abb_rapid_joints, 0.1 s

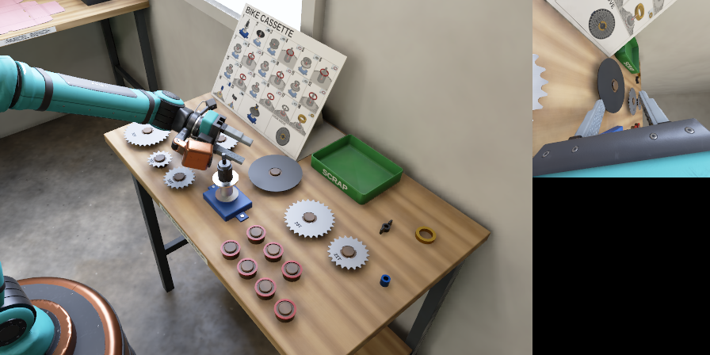R joints 3 2 122 -87 56 -152, 693 -219 67, 39 -85 -34, 14 -31 94, 61. Base. Camera 97 -847 789, 54 49 -69, 68 -73 0
MoveAbsJ [3.1,1.6,122.1,-87.2,56.1,-152.0], vmax, fine, tool0;
g_MoveTo 60.7;
Set_base [0.0,0.0,0.0];

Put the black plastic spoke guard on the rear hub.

MoveAbsJ [4.2,2.9,122.6,-89.0,55.2,-149.9], vmax, fine, tool0;
Set_base [-0.1,0.0,0.0];
